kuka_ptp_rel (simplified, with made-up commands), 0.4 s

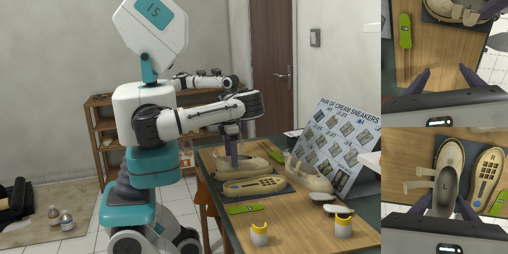R joints 95 -1 -99 94 -86 81 -87, 358 77 91, 1 -1 -100, 3 -100 1, 79. L joints 93 61 -91 110 92 -91 -23, 427 288 129, 0 0 -100, -95 -31 0, 96. Torso joints 257. Base. Camera 83 -1161 635, 9 95 -29, 99 -12 -10

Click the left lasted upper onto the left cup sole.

R: PTP_REL {A1 1.85, A2 0.35, A3 1.97, A4 -0.11, A5 2.02, A6 1.90, A7 -0.08}
